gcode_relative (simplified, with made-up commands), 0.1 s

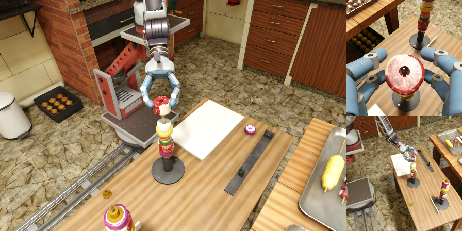R 673 -464 365, 54 -61 -59, -75 -66 -1, 46, tips 19 -31 146, 18 31 146, -18 32 147, -18 -32 147. Base. Camera 1068 -861 826, -49 55 -68, 77 63 -4

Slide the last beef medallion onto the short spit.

G91 G1 X0.1 Y0.0 Z-1.9 A0.0 B0.0 C0.0 S45.8
M100 (middle) 0.0 -1.1 0.0
